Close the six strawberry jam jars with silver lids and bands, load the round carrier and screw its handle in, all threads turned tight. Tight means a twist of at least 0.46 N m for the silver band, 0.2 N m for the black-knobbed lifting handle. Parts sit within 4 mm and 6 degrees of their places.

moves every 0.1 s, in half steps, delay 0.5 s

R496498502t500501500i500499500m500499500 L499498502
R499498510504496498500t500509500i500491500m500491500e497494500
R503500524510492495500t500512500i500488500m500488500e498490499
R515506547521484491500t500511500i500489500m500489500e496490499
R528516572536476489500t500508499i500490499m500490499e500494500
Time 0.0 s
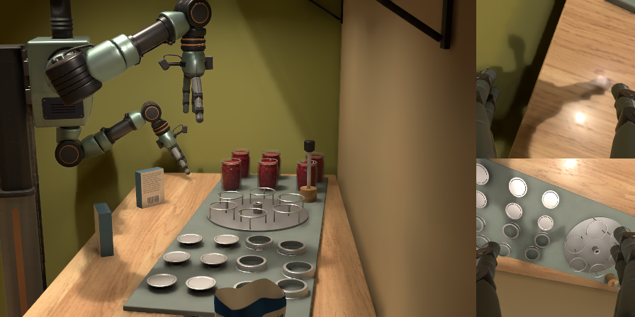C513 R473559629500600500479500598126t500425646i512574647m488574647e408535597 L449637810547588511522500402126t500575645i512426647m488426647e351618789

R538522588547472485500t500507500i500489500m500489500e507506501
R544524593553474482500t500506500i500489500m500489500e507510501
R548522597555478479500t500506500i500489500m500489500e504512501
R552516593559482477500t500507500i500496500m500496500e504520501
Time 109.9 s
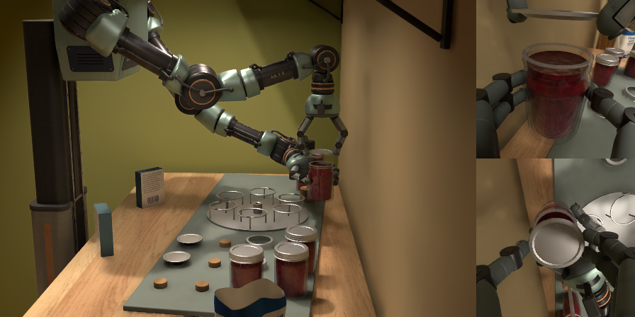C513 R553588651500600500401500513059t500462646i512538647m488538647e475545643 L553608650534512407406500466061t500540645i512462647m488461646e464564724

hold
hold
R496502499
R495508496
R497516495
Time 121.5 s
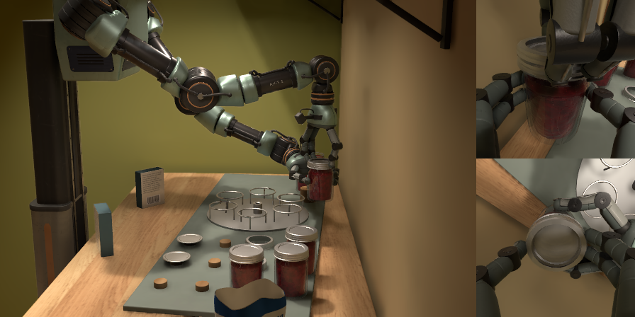C513 R553594650500600499456501590064t500460645i512540646m488541647e474546642 L553608650533512406406500466061t500540645i512462647m488461646e464564724

R497500500501578498500
R499500502501580498500
R497500500501582498500
R497498500501580498500
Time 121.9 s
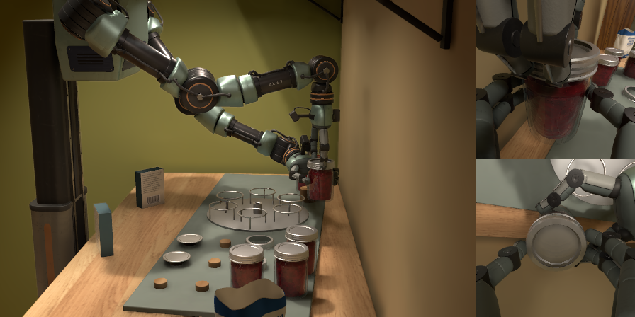C513 R553594650500600499513501599064t500460645i512540646m488541647e473547642 L552607650533512407406500466061t500540645i512462647m488461646e464564724

R497500500500578500500
R499500502500578500500
R499500502501578498500
R499500502500580497500
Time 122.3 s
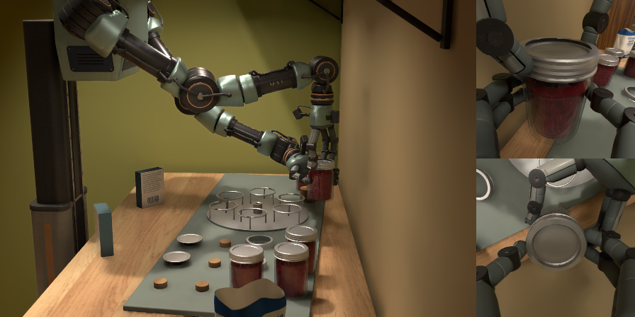C513 R553594650501600499567500575064t500460645i512540646m488540647e473547642 L553608650533512407406500466061t500540645i512462647m488461646e464564724

R497500500500580497500
R497498500501578498500
R497500500501578498500
R499500502500578500500
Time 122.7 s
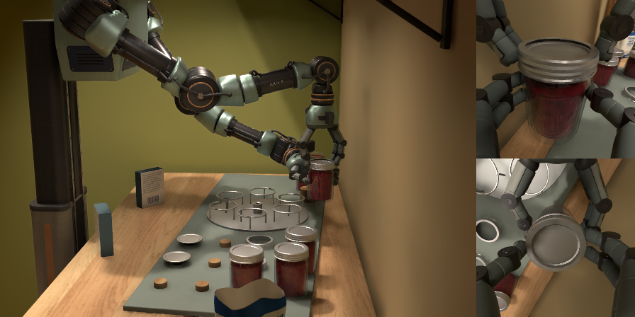C513 R553594650500600499597500526064t500460645i512540647m488540647e474546642 L553607650533512407406500466061t500540645i512462646m488461646e464564724

R499500502500580500500
R500500500501580498500
R497500500501580498500
R497498500500578500500
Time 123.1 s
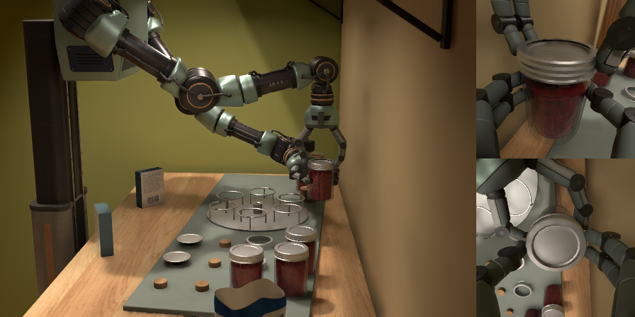C513 R553594650501600500594499467064t500460645i512540647m488540647e473547642 L553607650533512406406500466061t500540645i512462646m488461646e464564724

R497498500500578500500
R498500499500578497500
R498500499500580497500
R497500500501580498500
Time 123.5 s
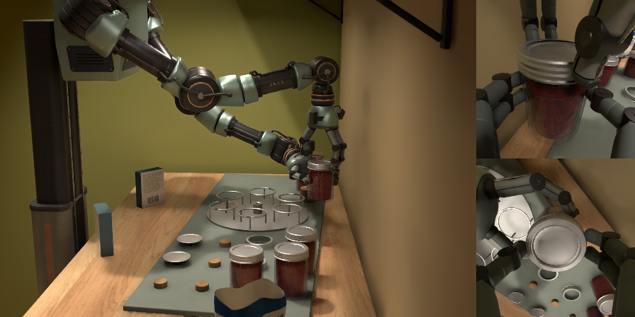C513 R553595650500600500560500420063t500460645i512540646m488540647e474546642 L553608650533512407406499466061t500540645i512462646m488461646e464564724

R497500500500576500500
R497500500500572500500
R498498499501562498500
R498498499501550498500
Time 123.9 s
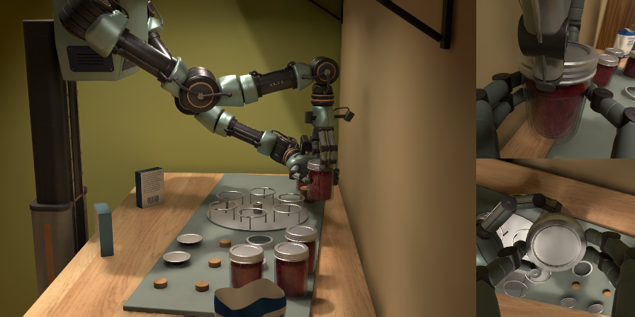C513 R553595650501600499504499400063t500460645i512540647m488541647e474546642 L553608650533512407406500466061t500540645i512462646m488461646e464564724

R497500500500540500500
R497500500498534499500
R497498500498534499500
R497498500501536498500
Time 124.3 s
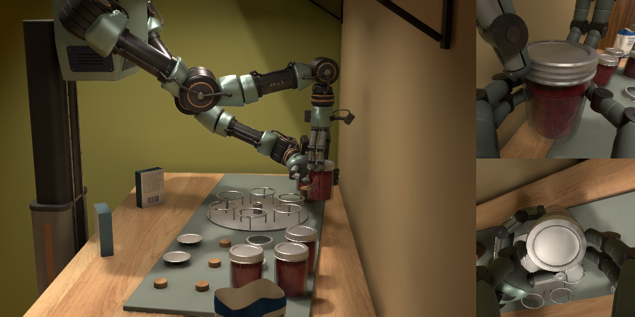C513 R553595650500600500454500411063t500460645i512540646m488541647e474546642 L553607650533512406406500466061t500540645i512462647m488461646e464564724

R497500500501534498500
R498500499500526500500 Lm500532492
R497496500500496500500 L496496502500500500500
hold
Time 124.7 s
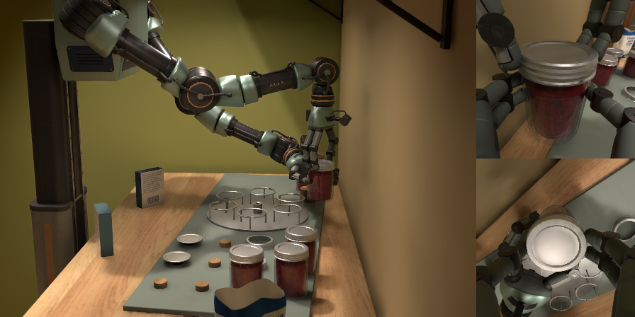C513 R553595650500600499432500427064t500460645i512540646m488541647e474546642 L552607650532512406405500467061t500539645i512462647m488461647e465564724

R497498500
hold
hold
Rt500533491i500474495m500472494 L497496500t500474494i500524494m500524495
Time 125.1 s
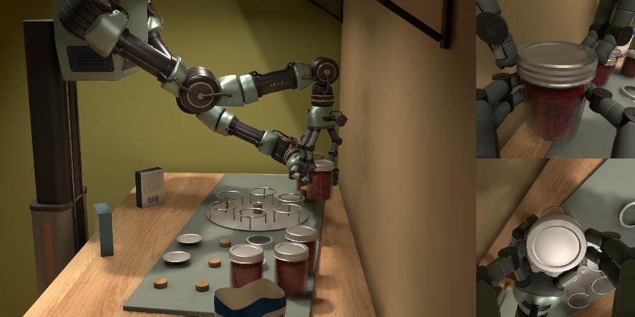C513 R553595650500600500424500435063t500460645i512540647m488541647e474546642 L552607650530512405405499469060t500538645i512461647m488461647e466563724

R498496499t500536489i500471494m500470493 L497494500t500491499i500508499m500508499
R498494499t500537489m500469493 L496492502t500501500i500499500m500499500
R497494497 Lt500502500i500498500m500498500
R499496486500492500500 L492496512t500503500i500497500m500497500
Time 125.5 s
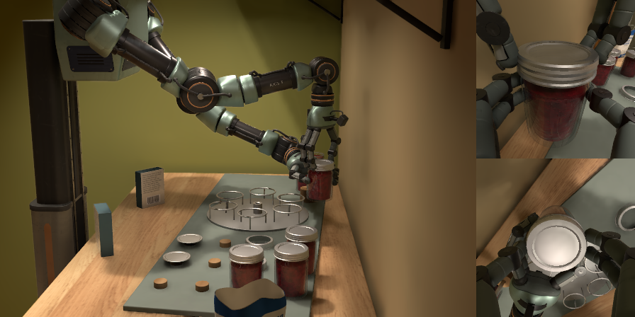C513 R553595650500600500425500434063t500460645i512540647m488541647e474546642 L552607650531512406405499469060t500539645i512462647m488461647e465563724

R499498467500480500500 L486502528t500504500i500497500m500497500
R491498442500460500500 L476504556500496500500t500507500i500493500m500493500
R479500426501440498500 L467504578498492499500i500494500m500495500
R462502422501428498500 L460506592498488499500t500504501i500496500
R449506422500424500500 L456506600498482499500
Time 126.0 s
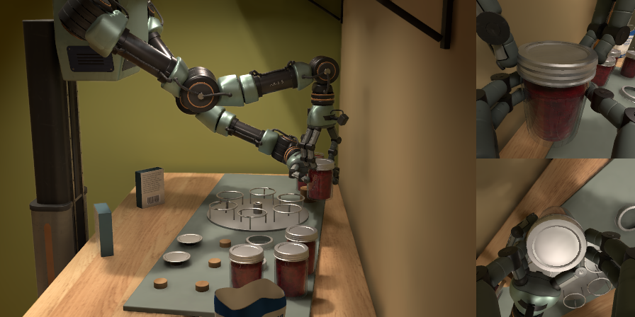C513 R553594650500600500425500433063t500460645i512540647m488541647e474546641 L552607650531512406405499468065t500541645i512459647m488458647e464564724

R443514425500420500500 L457510605498474499500
R441520431500418500500 L460510605498468499500
R444528436499420502500 L461510604500462500500
R449538443499424502500 L462512605500454500500
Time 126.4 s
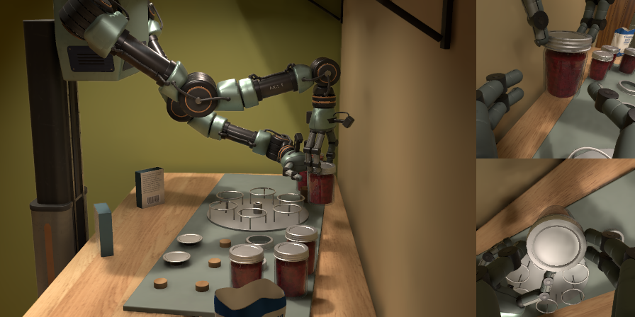C513 R551595636501600500453501412063t500460645i512540647m488541647e470553633 L548608663535512407407500464078t500548645i512453647m488453647e451573732

R460548458499436502500 L468512604498448499500
R472554471500450500500 L472514606500446500500
R486550485500468500500 L481514605500444500500
R494542498500482500500 L490514600498444499500
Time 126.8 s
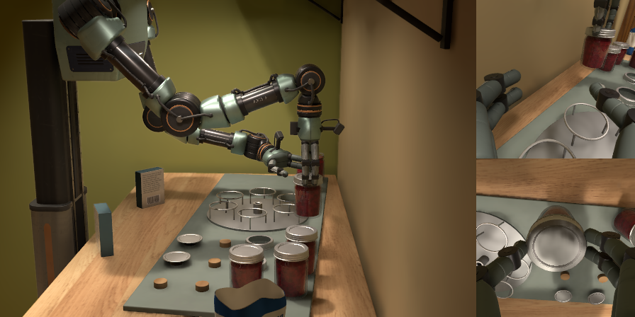C513 R539599620501600501511501401063t500460645i512540647m488541647e460563623 L539610687554512416416500446079t500549646i512453647m488453647e429580743

R499530502500492500500 L498514585500450500500
R499518502 L502514568500458500500
R498506499 L502512552500468500500
L503510542500474500500
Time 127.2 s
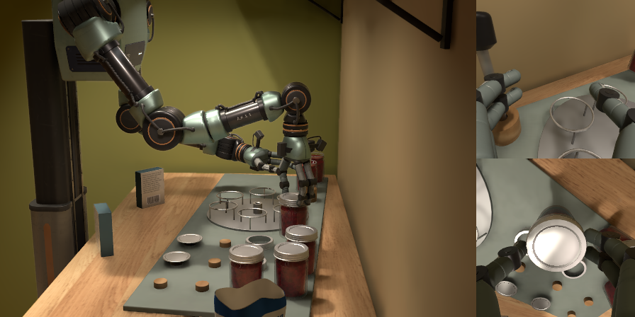C513 R532610612500600501552501415063t500460645i512540647m488541647e453568618 L533613710581512442442500419079t500549646i512452647m488453647e409580749

L504508535500478500500
L505506531500480500500
L508506528500482500500
L509508526500484500500
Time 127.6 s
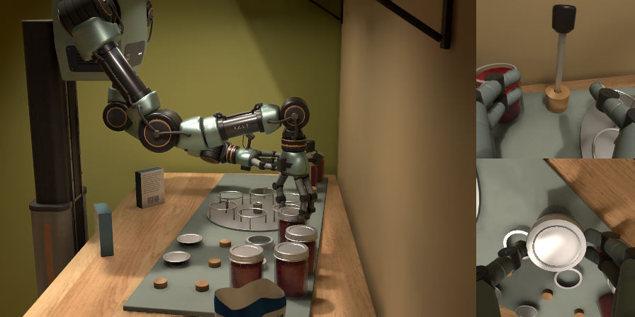C513 R532616612500600501557501418063t500460645i512540647m488541647e453568619 L533616728595512473472499404079t500549646i512452647m488453647e404579749

L510512522500486500500
L511512520500488500500
L512510513501492498500
L510508506501494498500
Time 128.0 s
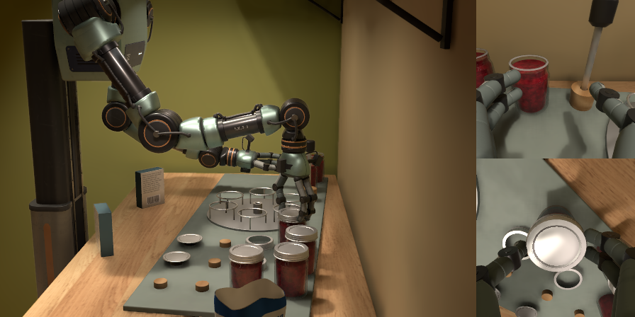C513 R532616612500600501557501418063t500460645i512540647m488541647e453568618 L535619736599512488488499401079t500549646i512452647m488453647e405579748

L506504502500498500500
hold
hold
hold
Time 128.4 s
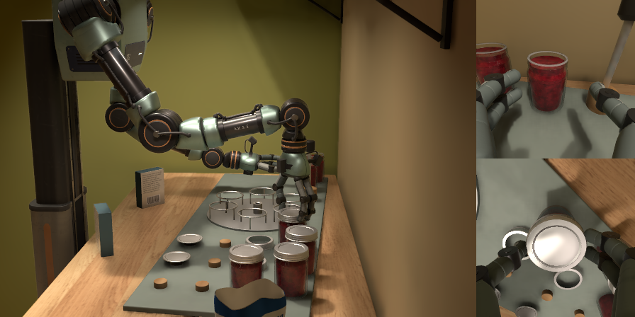C513 R532616612500600501557501418063t500460645i512540647m488541647e453568618 L538621741599512497497500400079t500549646i512452647m488453647e408580747

R497498500500496500500t500519497i500485498m500484498 L502500501500498500500
R499498502500494500500t500501500i500499500m500499500 L510504503
R499488502500498500500t500499500i500501500m500501500 L521508503500498500500
R497478500500502500500t500498500i500503500m500503500 L529512504
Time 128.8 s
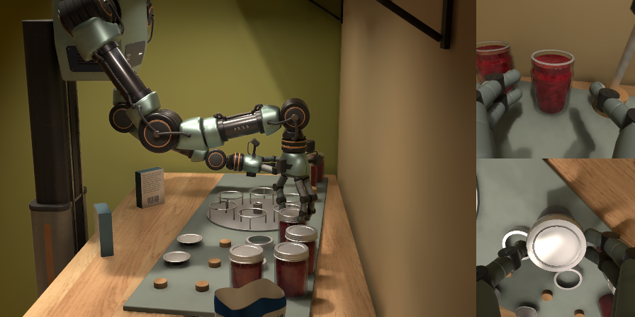C513 R532616612500600501557501418063t500460645i512540647m488541647e453568618 L539623741599512499499500400079t500549646i512452647m488453647e410580747

R493470499500494500500t500497500i500503500m500504500 L533514502500498500500
R483468496500480500500i500503500m500503500 L534514503
R457476489500464500500t500497500i500502500m500501500 L534512500
R429488481498452499500 L528510501
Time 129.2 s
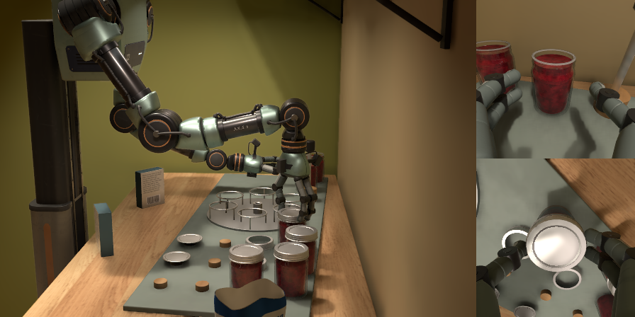C513 R531616612500600501559501419065t500459645i512540647m488541647e453568618 L540623742599512499499500400079t500549646i512452647m488453647e411580747

R406502477500444500500t500499500 L518506500
R392512473500442500500 L511504499
R387518472500442500500
R389524470500442500500
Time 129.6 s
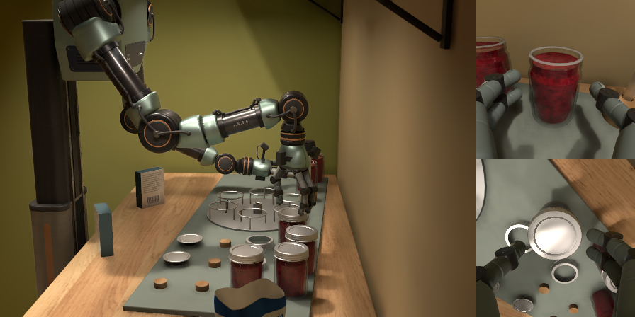C513 R529610611500600501566501425072t500455645i512544647m488545647e450570617 L549627743599512501501500400079t500549646i512452647m488453647e422581746

R392528473502442501500
R392530473500444503500
R396532474499446502500
R397536475500444500500
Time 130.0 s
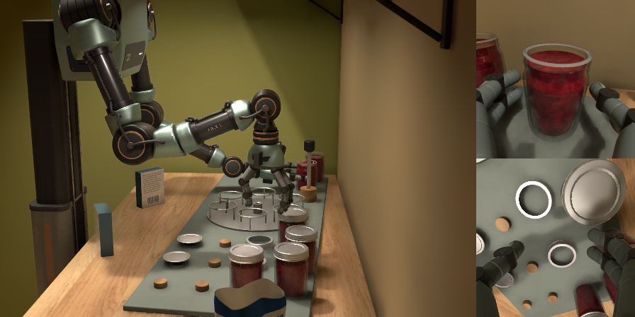C513 R512611607501600500588499453073t500454645i512544647m488545647e435575612 L553629742599512501501500400079t500549646i512452647m488453647e426580746

R406536477502448501500 L499498502
R416534481502450501500
R438532486500458500500
R458530490500464500500
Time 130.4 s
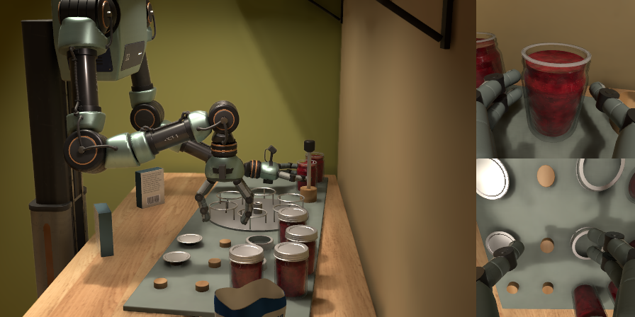C513 R486618600500600500600500500073t500454645i512544647m488545647e404575595 L553629742599512501501500400079t500549646i512452647m488453647e427580746

R475524495500474500500
R490516499500484500500
hold
R499500502500498500500
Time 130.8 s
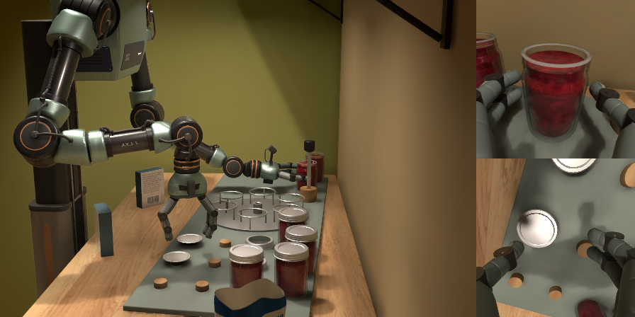C513 R468625595500600500594500535073t500454645i512544647m488545647e389566584 L553628742599512501501500400079t500549646i512452647m488453647e427580746

R497498500
hold
hold
hold
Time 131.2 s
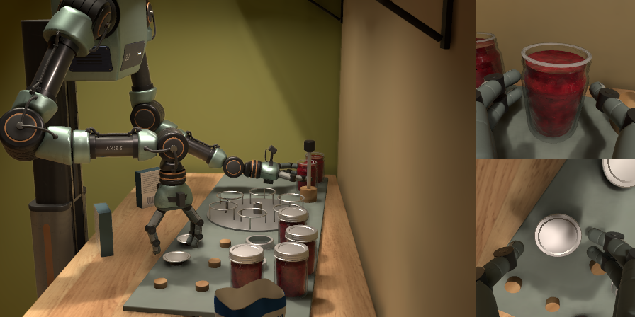C513 R462631594500600500584500554073t500454645i512544647m488545647e384563582 L553629742599512501501500400079t500549646i512452647m488453647e427580746

L499500502
hold
hold
L499498502
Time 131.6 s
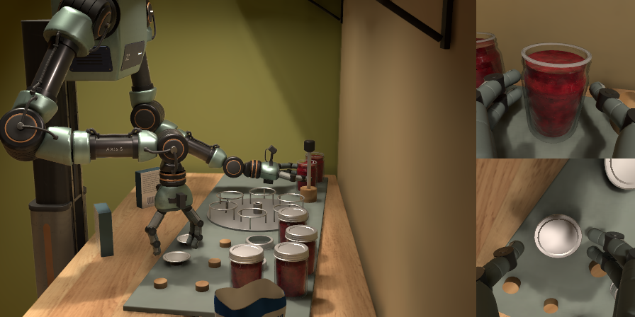C513 R462631594500600500584500554073t500454645i512544647m488545647e384563582 L553629742599512501501500400079t500549646i512452647m488453647e427580746

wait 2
R499506502 Lt500494500i500505500m500505500
R502514501 L500496503
R502518501 Lm500505500
R500520503 Lt500496500i500505500m500505500
R499518502 Lt500496500i500505500m500505500
R497512500 L496498502t500496500i500505500m500505500
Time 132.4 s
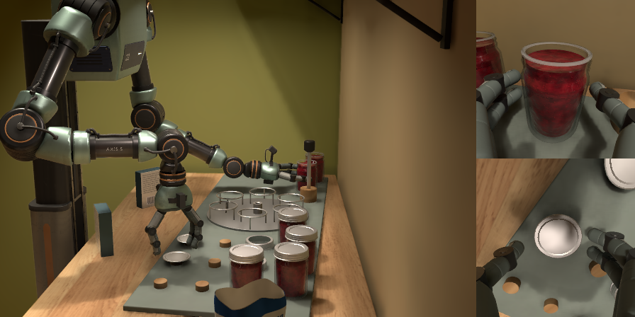C513 R462631594500600500584500554073t500454645i512544647m488545647e384564583 L553629742599512501501500400079t500548646i512453647m488453647e427580746

Lt500499500i500501500m500501500
R499500502 Lt500486498i500510499m500510499
Lt500472493i500520496m500521496
Lt500462488i500528494m500529494
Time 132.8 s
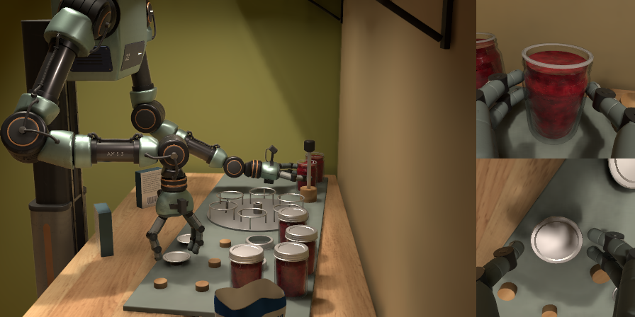C513 R463635594500600500584500554073t500454645i512544647m488545647e384566587 L553629743599512501501500400067t500542646i512458647m488458647e427580746

R497498500t500504500i500496500m500496500 Lt500464489
Rt500505500i500495500m500495500 Lt500463488i500530493m500531493
Rt500505500i500495500
Rt500505500i500495500m500495500
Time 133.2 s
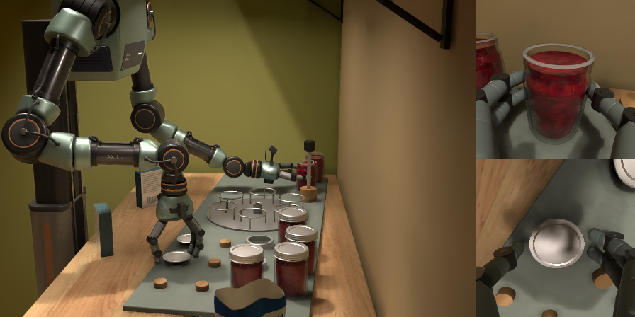C513 R463637594500600500584500554073t500454645i512544647m488545647e384566587 L553629743599512501501500400063t500541646i512460647m488460647e427580746

Rt500505500i500495500m500495500
Rt500505500i500495500m500495500
Rt500499500i500500499m500495500
Rt500502500i500499500m500499500
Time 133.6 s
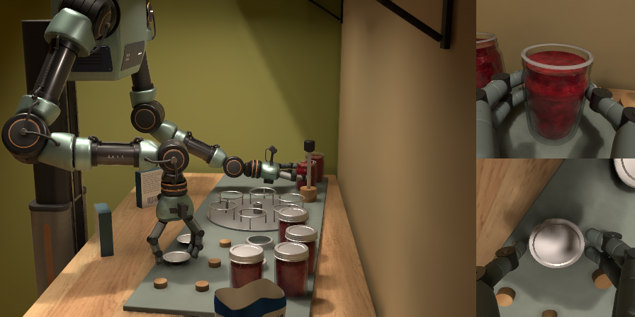C513 R463637594500600500584500554064t500459645i512540647m488541647e384566587 L553629743599512501501500400061t500539645i512461646m488460646e427580746

Rt500504500i500498500m500498500
Ri500497500m500499500
hold
Rm500498499
hold
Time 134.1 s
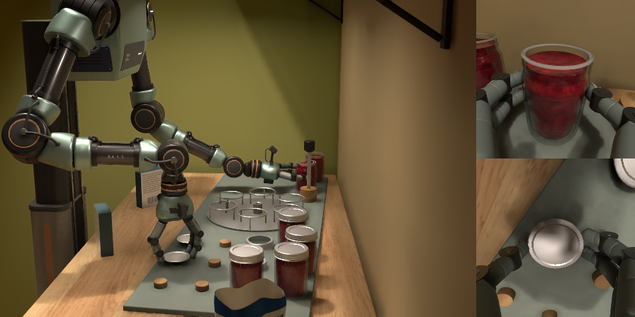C513 R463637594500600500584500554060t500460646i512538646m488537647e384566587 L553629743599512501501500400061t500539645i512461646m488460646e427580746

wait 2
R502484501500490500500 L497486500
R509468505500478500500 L494472498500502500500
R532452515498460499500 L487458491500508500500
R556442524498446499500 L478452486501512498500
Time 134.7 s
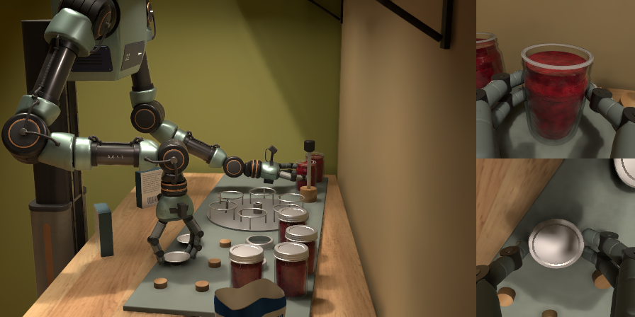C513 R463637594500600500584500554059t500461646i512538647m488538646e384566587 L553629743599512501501500400061t500539645i512461646m488460646e427580746

R576442534500442497500 L475460483500516497500
R586448538498444496500 L475472483498518499500
R592454540498446496500 L474482481500518500500
R591456541495448496500 L473488477500520500500
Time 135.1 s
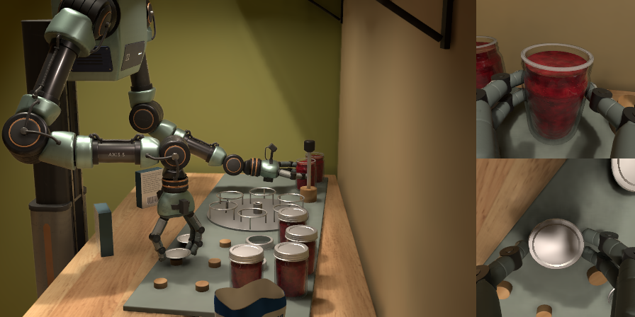C513 R464634594500600500580500560059t500461646i512538647m488538646e385566586 L553626742599513500500500400061t500539645i512461646m488460646e425580746

R587458540497448495500 L468490470498526499500
R578460538497452495500 L463492463498530499500
R580460539497452495500 L460490445500538497500
R586456545495448496500 L457492424500550500500
